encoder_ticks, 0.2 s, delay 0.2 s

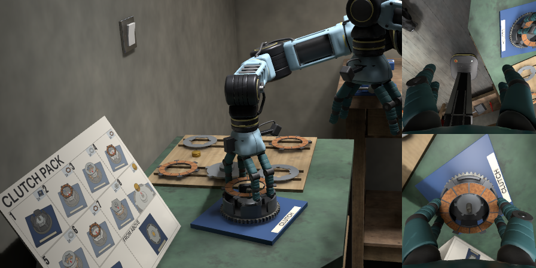R joints 59 58 -61 94 -105 94 139, 494 -319 83, -1 0 -100, 29 96 0, 94, tips 19 -55 132, 19 56 132, -19 56 132, -19 -56 132. L joints 99 2 -81 84 -82 100 -6, 405 -77 250, 0 0 -100, 0 -100 0, 112, tips 19 66 131, 19 -66 131, -19 -66 131, -19 66 131. Torso joints 738. Base. Camera 1408 483 628, -66 -68 -33, -70 71 -8
2723,2707,1357,3122,850,3115,3624,94,19,-55,132,19,56,132,-19,56,132,-19,-56,132,3177,2073,1126,3008,1119,3186,1976,112,19,66,131,19,-66,131,-19,-66,131,-19,66,131,738,0,0,2048

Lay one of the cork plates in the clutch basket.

2713,2707,1354,3120,844,3102,3620,80,19,-51,133,19,50,134,-18,50,133,-18,-49,133,3177,2073,1126,3008,1119,3186,1976,112,19,66,131,19,-66,131,-19,-66,131,-19,66,131,738,0,0,2048
